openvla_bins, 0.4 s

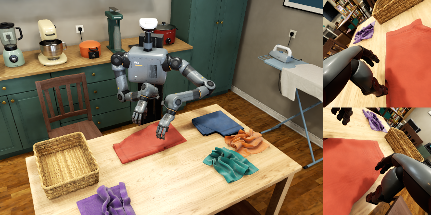R -139 86 1856, -5 85 53, -46 45 -77, 71, tips 17 3 123, 28 90 125, 6 90 124, -16 90 121. L 8 166 1724, -3 86 51, 54 -42 73, 71, tips 16 -3 124, 28 -90 125, 6 -90 124, -16 -90 121. Base. Camera 1915, 3 -85 -53

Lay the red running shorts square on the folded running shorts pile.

131 128 128 128 128 128 188 128 128 128 128 128 128 128 128 128 128 128 128 132 128 128 128 127 127 187 128 128 128 128 128 128 128 128 128 128 128 128 128 128 128
